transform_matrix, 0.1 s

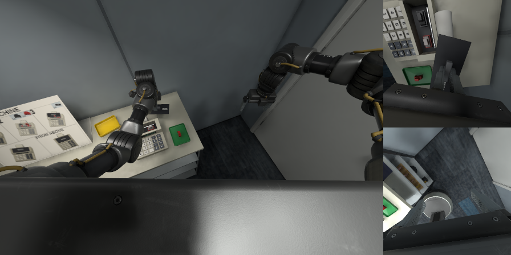R 561 -311 990, 0 0 -100, 0 -100 0, 110. L 600 206 938, -1 0 -100, 100 3 -1, 13. Camera 116 0 1603, 48 1 -88, 1 -100 0
right matrix: 1.000 0.000 0.000 0.561 0.000 -1.000 0.001 -0.311 0.000 -0.001 -1.000 0.990; gripper: 0.110
left matrix: -0.034 0.999 -0.012 0.600 0.999 0.034 0.003 0.206 0.003 -0.012 -1.000 0.938; gripper: 0.013

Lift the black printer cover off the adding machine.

right matrix: 1.000 -0.001 0.000 0.560 -0.001 -1.000 0.001 -0.311 0.000 -0.001 -1.000 0.991
left matrix: 0.083 0.997 -0.002 0.630 0.997 -0.083 0.005 0.183 0.005 -0.002 -1.000 0.908; gripper: 0.000
